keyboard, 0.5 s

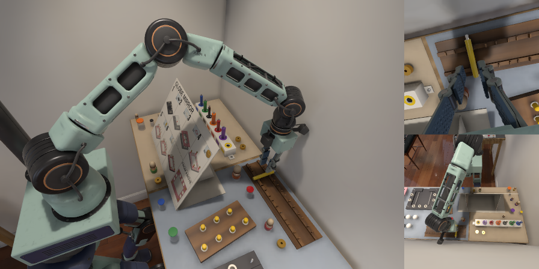R 233 622 481, -1 100 3, 41 3 -91, 26. Base. Camera 714, 0 70 71, 100 0 0

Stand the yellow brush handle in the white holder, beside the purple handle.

> d2 f4 s1 k1 e2 l1
